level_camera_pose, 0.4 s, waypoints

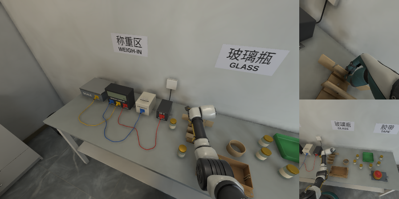R 332 651 561, 4 100 7, 35 -8 93, 0, tips 15 38 124, 24 51 126, 6 52 124, -10 40 59, -21 39 54. Base. Camera 705, 0 65 76, 100 0 0
R583663390504600507535492593000t500500500i500500500m500500500r500500500l500500500 B500500500

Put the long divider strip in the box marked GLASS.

R583662390504600507535492593000t501513495i497492498m500496497l501499501
